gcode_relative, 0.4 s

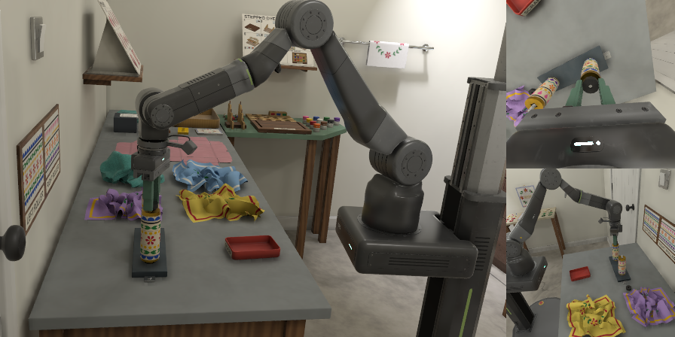R 667 114 166, 0 0 -100, 22 98 0, 29. Base. Camera 530 1231 592, -8 -96 -28, -100 6 8

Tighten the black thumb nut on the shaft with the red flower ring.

G91 G1 X0.1 Y0.0 Z-0.3 A0.0 B0.0 C-31.9 S23.1
